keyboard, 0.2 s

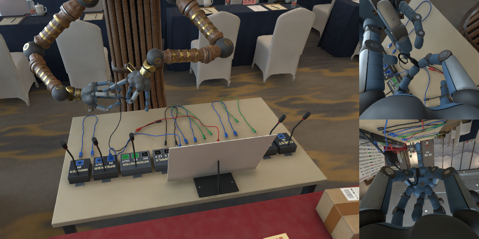R -320 755 1217, 98 13 11, 4 -79 61, 48, tips 0 -34 179, 34 0 179, 0 33 179, -34 0 179. L -276 784 1220, -56 82 -11, -20 0 98, 4, tips 0 11 162, 126 0 173, -1 -13 162, -121 0 176. Base. Camera 965, 0 60 80, 100 0 0

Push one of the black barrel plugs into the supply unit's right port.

R> d13 f5 w1 x9 thumb 0 5 0 index -5 0 0 middle 0 -5 0 ring 5 0 0 L> x4
